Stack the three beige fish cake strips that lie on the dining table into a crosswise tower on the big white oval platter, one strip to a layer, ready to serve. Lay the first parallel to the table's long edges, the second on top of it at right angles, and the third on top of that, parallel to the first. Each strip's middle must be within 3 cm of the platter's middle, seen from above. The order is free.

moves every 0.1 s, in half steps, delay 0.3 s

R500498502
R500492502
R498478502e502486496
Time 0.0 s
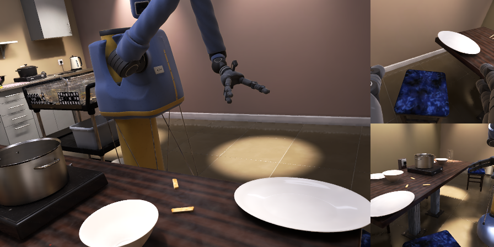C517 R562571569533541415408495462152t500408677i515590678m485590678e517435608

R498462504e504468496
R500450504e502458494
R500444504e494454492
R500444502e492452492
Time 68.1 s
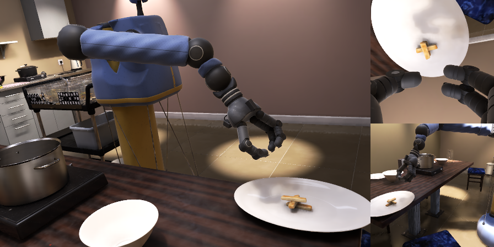C517 R554588447545579459573494568030t500472659i515526660m485525660e413493513

hold
R500496504
hold
hold
R498496504
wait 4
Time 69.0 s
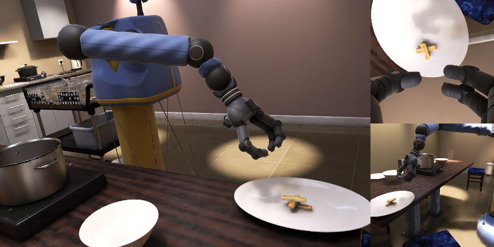C517 R554588448544580459573494568030t500472659i515526660m485525660e413493513

hold
hold
hold
hold
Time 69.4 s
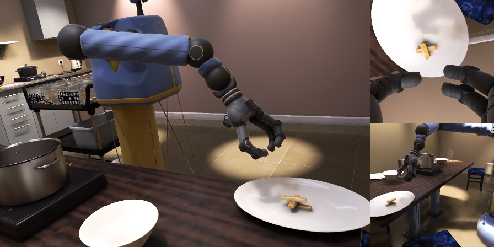C517 R554588448545580459573494568030t500472659i515526660m485525660e413493513

hold
hold
hold
hold
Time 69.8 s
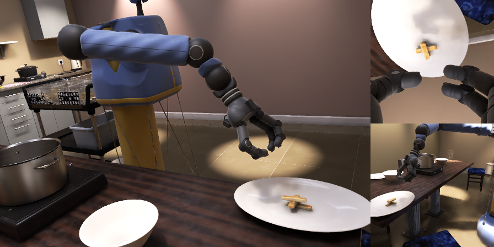C517 R554588448545580459573494568030t500472659i515526660m485525660e413493513

done
